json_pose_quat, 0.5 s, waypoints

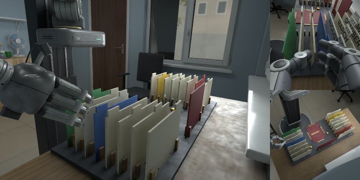R 475 -300 170, 11 82 -57, 99 -9 7, 11, tips 0 -19 176, 30 16 178, 0 16 178, -30 16 178. Base. Camera 827 -574 342, -52 81 -27, 84 55 4
{"arm": {"position": [0.475, -0.300, 0.170], "rotation": [0.290, -0.642, -0.610, -0.364], "gripper": 0.011, "thumb": [0.000, -0.019, 0.176], "index": [0.030, 0.016, 0.178], "middle": [0.000, 0.016, 0.178], "ring": [-0.030, 0.016, 0.178]}, "base": [0.000, 0.000, 0.000]}

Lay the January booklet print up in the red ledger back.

{"arm": {"position": [0.478, -0.286, 0.158], "rotation": [0.289, -0.645, -0.607, -0.363], "thumb": [0.000, -0.018, 0.176]}}
